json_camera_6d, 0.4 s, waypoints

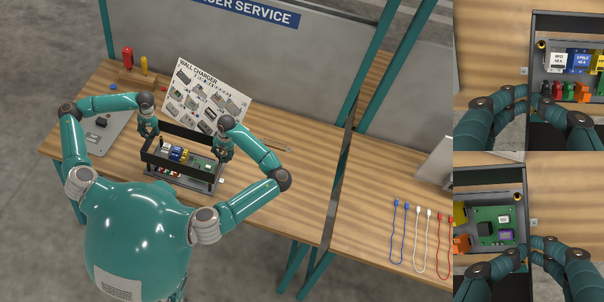R -21 29 1895, -9 58 81, 95 30 -11, 0, tips 0 -7 144, 12 7 146, -12 7 146. L -340 -68 1936, -7 58 81, 95 30 -12, 0, tips 0 8 144, 12 -6 146, -12 -6 146. Base. Camera 1737, 8 -58 -81
{"right": {"position": [-0.021, 0.029, 1.895], "rotation": [0.311, -0.759, 0.572, 0.946, 0.302, -0.114], "gripper": 0.000, "thumb": [0.000, -0.007, 0.144], "index": [0.012, 0.007, 0.146], "middle": [-0.012, 0.007, 0.146]}, "left": {"position": [-0.340, -0.068, 1.936], "rotation": [0.311, -0.761, 0.570, 0.947, 0.295, -0.123], "gripper": 0.000, "thumb": [0.000, 0.008, 0.144], "index": [0.012, -0.006, 0.146], "middle": [-0.012, -0.006, 0.146]}, "base": [0.000, 0.000, 0.000]}

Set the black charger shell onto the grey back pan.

{"right": {"position": [-0.025, 0.051, 1.921], "rotation": [0.312, -0.760, 0.570, 0.946, 0.304, -0.112], "gripper": 0.000, "thumb": [0.000, 0.031, 0.114], "index": [0.012, -0.024, 0.125], "middle": [-0.012, -0.025, 0.125]}, "left": {"position": [-0.341, -0.048, 1.962], "rotation": [0.319, -0.758, 0.570, 0.945, 0.297, -0.134], "gripper": 0.000, "thumb": [0.000, -0.030, 0.114], "index": [0.012, 0.027, 0.124], "middle": [-0.012, 0.026, 0.124]}, "base": [0.000, 0.000, 0.000]}
